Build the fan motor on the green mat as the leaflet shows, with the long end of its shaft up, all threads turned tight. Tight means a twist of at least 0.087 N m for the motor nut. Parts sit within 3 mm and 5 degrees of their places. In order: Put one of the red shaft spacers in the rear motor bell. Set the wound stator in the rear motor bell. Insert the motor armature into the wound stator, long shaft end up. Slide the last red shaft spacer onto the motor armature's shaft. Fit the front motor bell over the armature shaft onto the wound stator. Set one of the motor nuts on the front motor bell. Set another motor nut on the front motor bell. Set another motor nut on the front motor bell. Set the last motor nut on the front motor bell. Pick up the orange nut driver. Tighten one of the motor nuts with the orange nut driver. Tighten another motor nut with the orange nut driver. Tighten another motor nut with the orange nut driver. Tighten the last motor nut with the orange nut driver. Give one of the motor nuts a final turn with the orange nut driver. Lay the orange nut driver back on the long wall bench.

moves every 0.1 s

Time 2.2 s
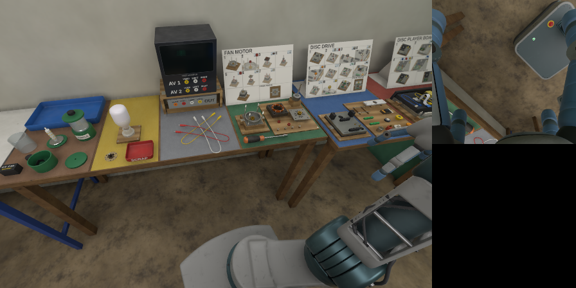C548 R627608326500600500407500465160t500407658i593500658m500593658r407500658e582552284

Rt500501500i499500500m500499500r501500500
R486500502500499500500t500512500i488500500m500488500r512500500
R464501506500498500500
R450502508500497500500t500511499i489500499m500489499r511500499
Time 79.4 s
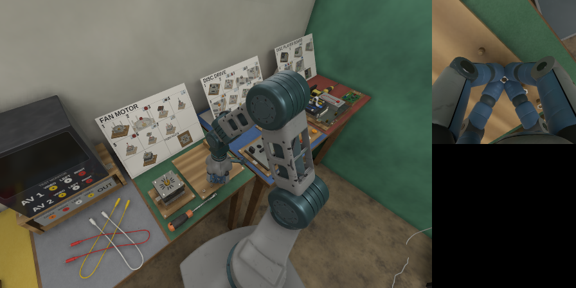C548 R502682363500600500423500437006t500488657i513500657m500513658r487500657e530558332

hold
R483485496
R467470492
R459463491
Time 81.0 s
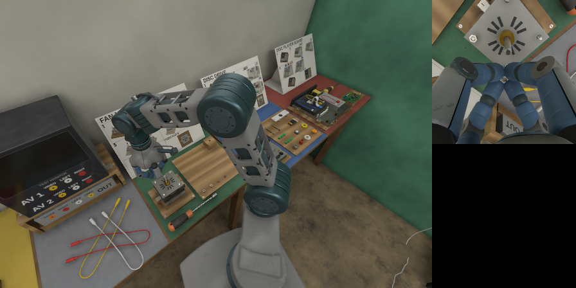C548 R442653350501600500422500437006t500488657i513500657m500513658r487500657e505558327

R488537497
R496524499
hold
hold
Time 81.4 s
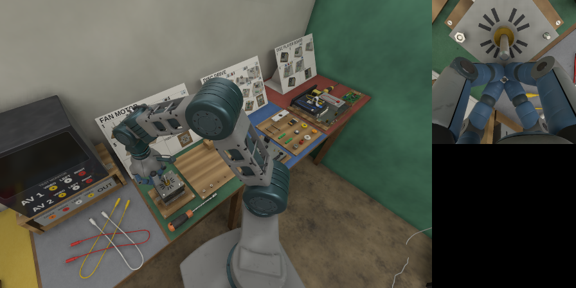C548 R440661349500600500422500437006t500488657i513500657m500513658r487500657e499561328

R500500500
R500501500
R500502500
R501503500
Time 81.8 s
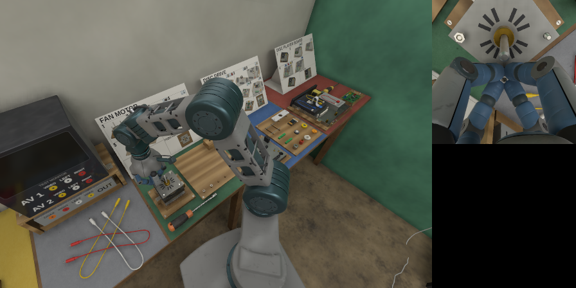C548 R440661349500600500422500437006t500488657i513500657m500513658r487500657e499561328

R500503500
R500503500
R500502500
Ri494500497m500493496r506500497
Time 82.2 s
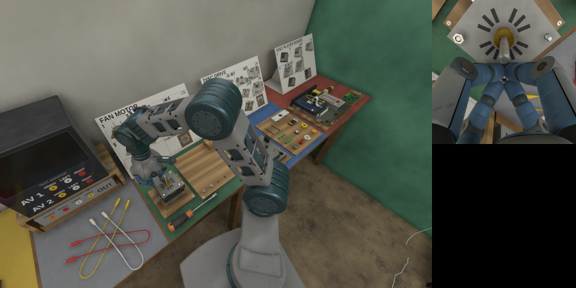C548 R440662349500600500422500437006t500488657i513500657m500513658r487500657e498561328

hold
hold
Rt500502499i497500499m500496498r503500499
Rt500501500i499500500m500500501r501500500
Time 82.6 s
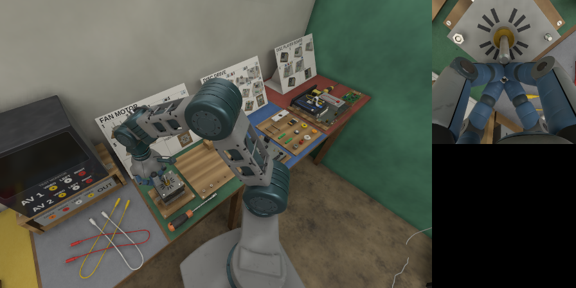C548 R440662349500600500422500437006t500488657i513500657m500513657r486500658e498561328

Rt500498500i502500500m500502500r498500500
Rt500495500i505500500m500504500r496500500
Rt500491500i509500500m500508499r492500499
Rt500490500i510500500
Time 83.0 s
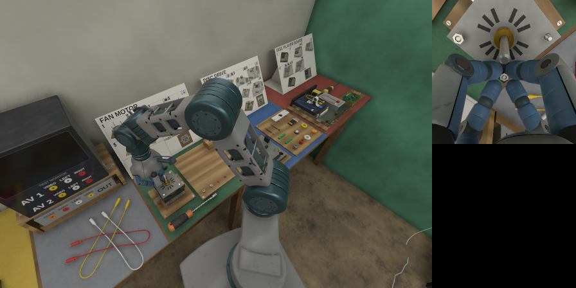C548 R440662349500600500422500437017t500482657i518500657m500518658r481500657e498561328

Rt500491501i509500501m500505500r496500500
Rt500493500i507500500
hold
R500500500t500500499i499500500m500497499r502500499
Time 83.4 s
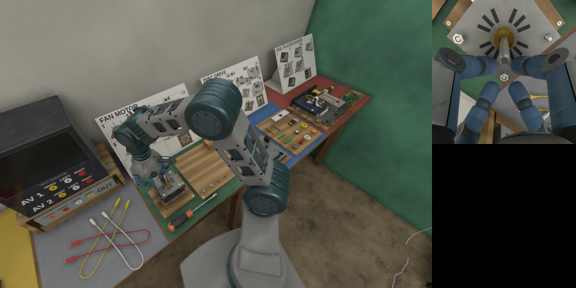C548 R440662349500600500422500437028t500475657i525500657m500522657r479500658e498561328

Rt500505499i493500498m500493497r506500497
hold
R500496500i494500498m500496498
R500489500
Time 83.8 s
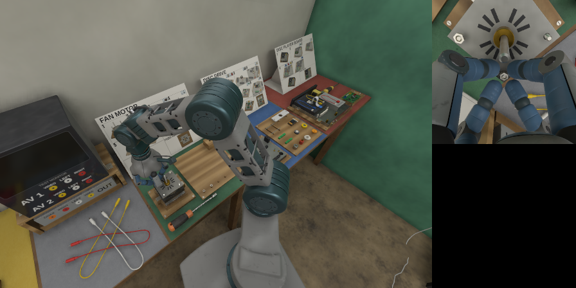C548 R440661349500600500422500437016t500480656i518500655m500515655r484500655e499561328

R500488500t500498501i503500501m500504501r497500501
R500493500t500501500i499500500m500499500r501500500
Rt500501500m500499500
hold
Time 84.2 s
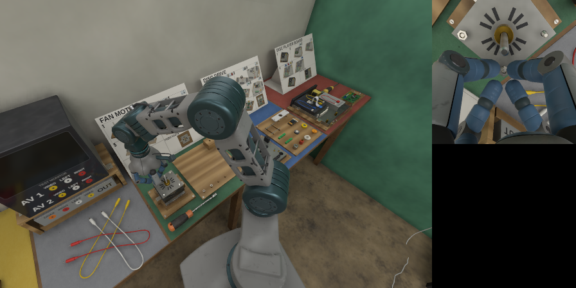C548 R440658349500600500422500437016t500480656i518500655m500516655r484500655e500560328

Rt500497501i505500502m500505502r495500502
R504489501t500498501i503500502m500502502r497500502
R510469502t500501500i499500500m500498500r501500500
R521461503t500499500i501500500m500501500r499500500
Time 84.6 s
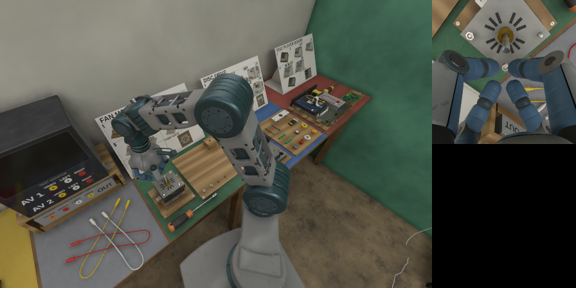C548 R443650350500600500422500437018t500480656i519500656m500517656r483500656e504558327

R533471505t500503499i496500498m500496498r504500498
R543488506t500499501i501500501m500501501r499500501
R548502507t500502499i496500499m500496499r504500499
R548514507
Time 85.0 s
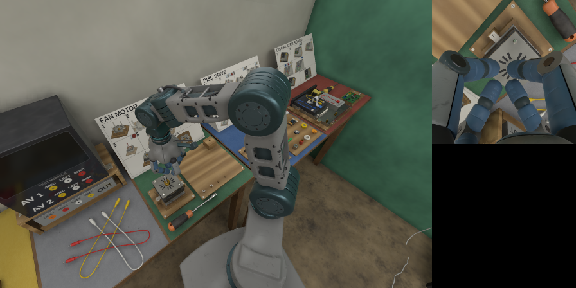C548 R461647352499600500422500438016t500480656i518500656m500515656r484500656e519553323

R545524507t500499501i503500501m500503501r497500501
R543531507t500501500i499500500m500500499r501500500
R543533507i498500499m500499499r501500499
R543533506r503500499
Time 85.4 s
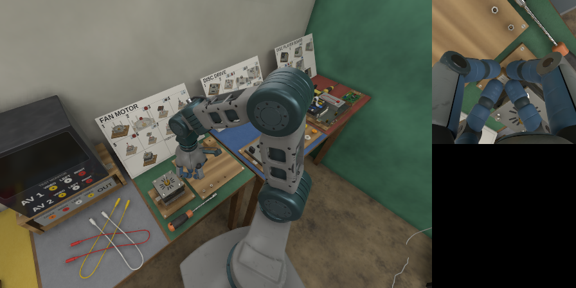C548 R479660355500600500422500437014t500481656i516500655m500515655r485500655e528553322

R543532506
R537531505t500501500
R528529504
R516522503
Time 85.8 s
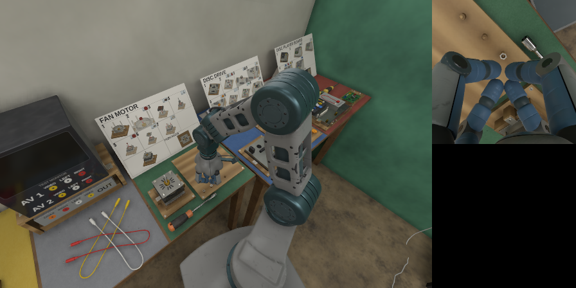C548 R494673357500600499422500437012t500482656i515500655m500514655r486500655e531554325

R507510501t500498501i503500502m500503502r497500502e501504502
R502502500i504500503m500506503r494500503
hold
Rr496500501
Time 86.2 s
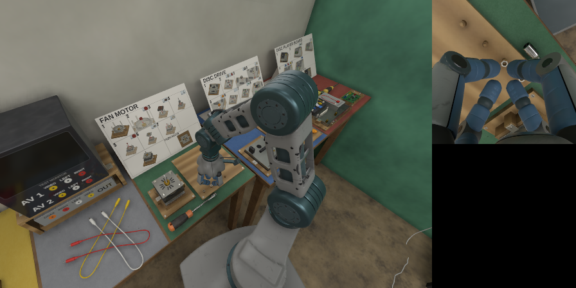C548 R495674357500600500422500437019t500480657i519500657m500518657r482500657e531555325

hold
R500502500t500500501i501500500
R499516500500499500500
R499529499
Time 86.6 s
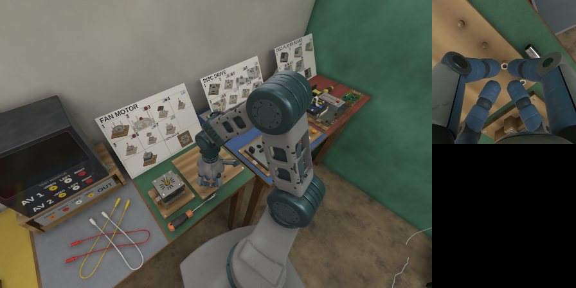C548 R494679357500600500422500437020t500480658i519500657m500519658r480500657e529556327

R499527499
R500517500
R501508500
hold
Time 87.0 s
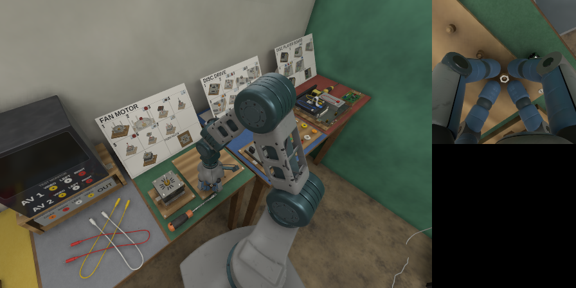C548 R494685357500600500423500437019t500481658i520500657m500519658r480500657e524560331

hold
Rt500505500i495500500m500495500r505500500
hold
Rt500506500i495500500m500495500r505500500
Rt500506500i495500500m500495500r505500500
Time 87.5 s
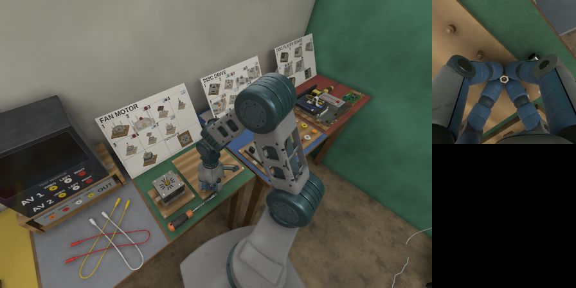C548 R494685357500600500423500437010t500485658i515500658m500515658r485500657e524560331

Rt500505500i495500500m500495500r505500500
Rt500501500i497500500m500499500r501500500
Rt500503498i495500497m500495497r505500497
Rt500505497i493500496m500493496r507500496
Ri494500496
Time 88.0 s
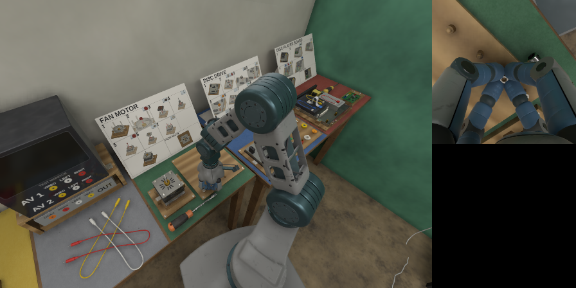C548 R494685357500600500423500437006t500488658i513500658m500513658r486500658e524560331

R499499500r506500497
R499497500t500504498
R500493500
R500491500
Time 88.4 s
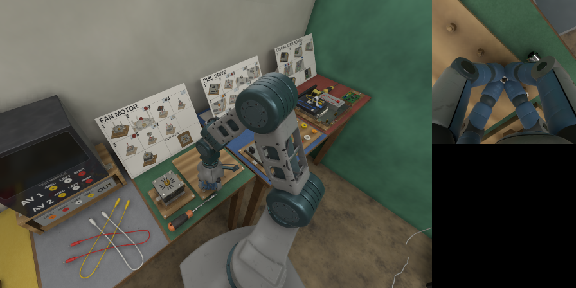C548 R494684357500600500423500437006t500488658i513500657m500513658r487500657e525559330

hold
hold
hold
R488484496
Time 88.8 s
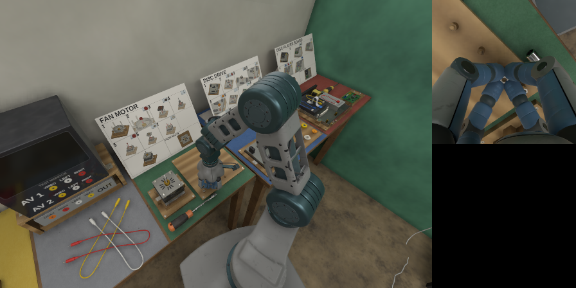C548 R494683357500600500423500437006t500488658i513500657m500513658r487500657e526558330

R477468492
R471461490
R471462490
R471463491
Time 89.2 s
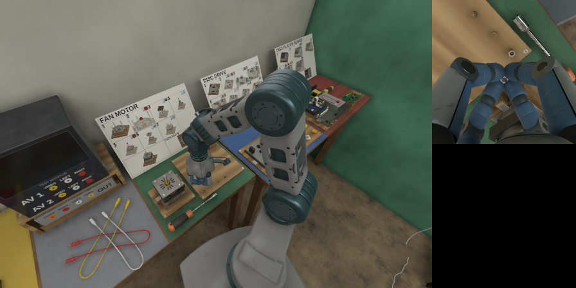C548 R483668353500600500422500437006t500488658i513500657m500513658r487500657e528554323

R470465490
R465475488
R462487487
R468503489
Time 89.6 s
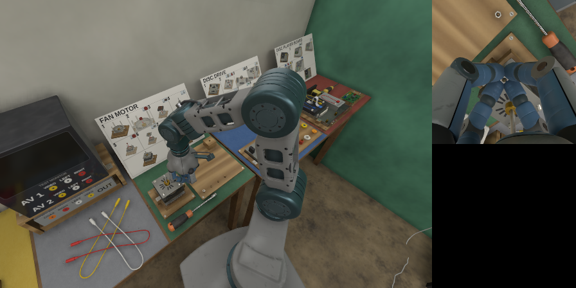C548 R469657349500600500423500437006t500488658i513500657m500513658r487500657e524553322

R480513492500501500500
R491511496
R497504499
hold
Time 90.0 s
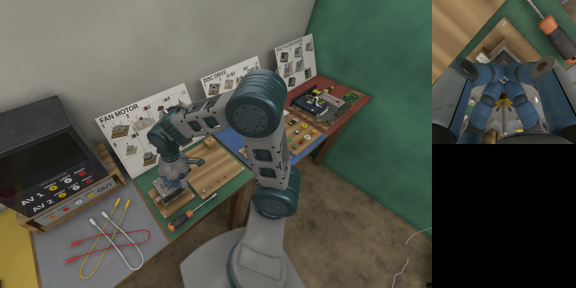C548 R463661347500600500422500437006t500488658i513500657m500513658r487500657e518554323

hold
R500502500
R500503500
R501504500
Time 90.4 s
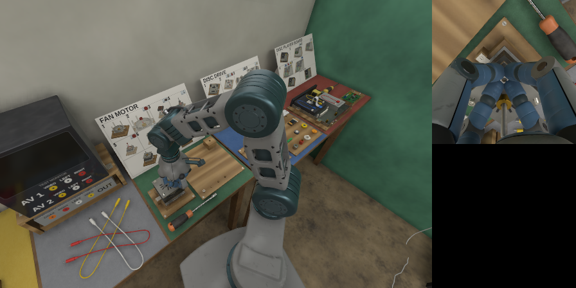C548 R463661347500600500422500437006t500488658i513500657m500513658r487500657e517554323

R501503500
R500502500
hold
R500501500
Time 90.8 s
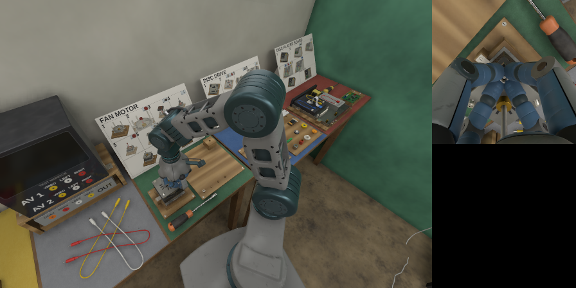C548 R464662347500600500422500437006t500488658i513500657m500513657r487500657e517555324

hold
Rt500503498i496500498m500495497r504500497
Rt500501499i499500499m500498499r501500499
Rt500499500i501500500m500501500r499500500
R500500500t500497500i503500500m500504500r497500500
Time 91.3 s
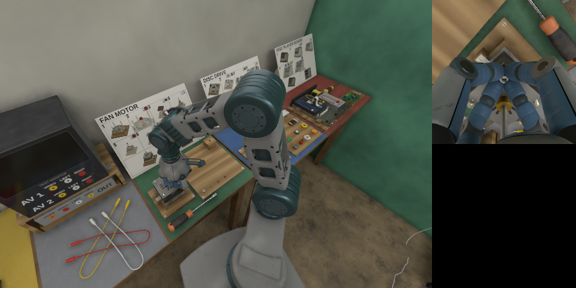C548 R464662347500600500422500437007t500487658i514500657m500513657r486500657e517555324

Rt500495500i505500500m500506500r495500500
Rt500491500i509500500m500510500r491500500
Rt500493500i505500500r493500500
Rt500496500i503500500m500507501
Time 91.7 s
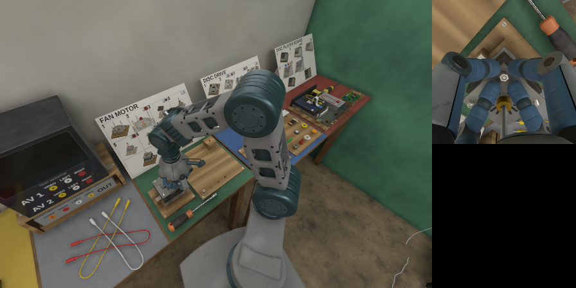C548 R464662347500600500422500437023t500479658i521500657m500521657r479500657e517555324

hold
Rm500503501r501500501
hold
Rr501500500
R500499500m500500501
R500493500m500498500
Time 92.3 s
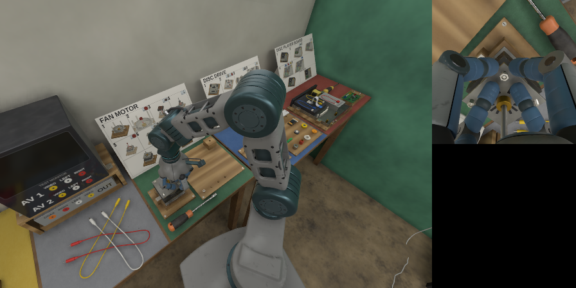C548 R464662347500600500422500437027t500478658i521500657m500525658r479500657e517554323

R500487500m500497500
R500490500
hold
hold
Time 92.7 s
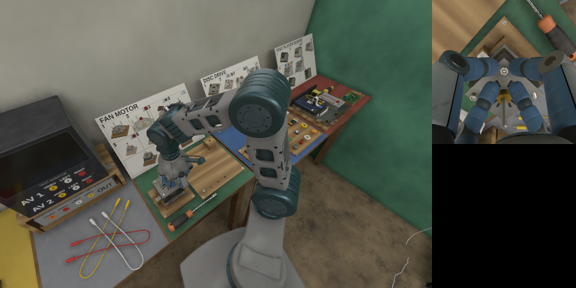C548 R464658347500600500422500437025t500478658i521500657m500522658r479500657e519554323

R500500500
R503499500t500501500i499500500m500498499
R515496503t500504498i495500498m500493497r505500498
R529495505t500501500i499500500m500499500r500500501
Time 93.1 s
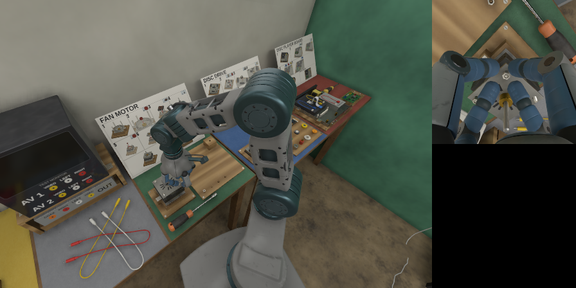C548 R468657347500600500422500437019t500480657i519500657m500519656r480500657e522553322

R536503507t500503498i496500498m500495498r504500498
R536515507t500503499i496500498m500496498r504500498
R532526506t500499501i501500501m500501501r499500501
R527532505t500501500i498500499m500499499r502500499e502507506
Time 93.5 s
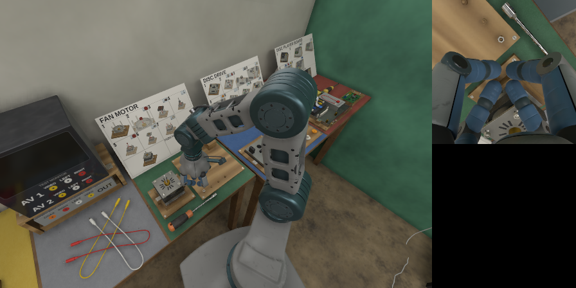C548 R482665350500600500422500437016t500481657i517500656m500517656r482500656e529552321

R520532503i498500499m500498499r503500499
R512526502t500499500i502500501m500503501r499500501
R505515501t500499501
Rm500504502
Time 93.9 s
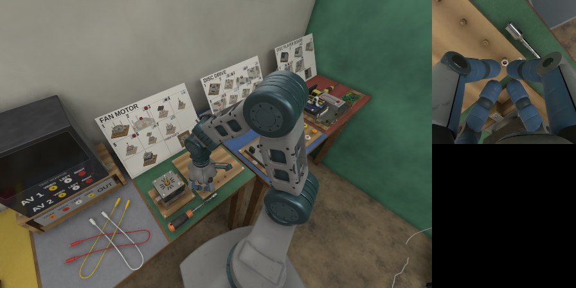C548 R487674351500600500422500437019t500481657i518500657m500519657r482500657e527555324

hold
hold
R499516500
R499531499
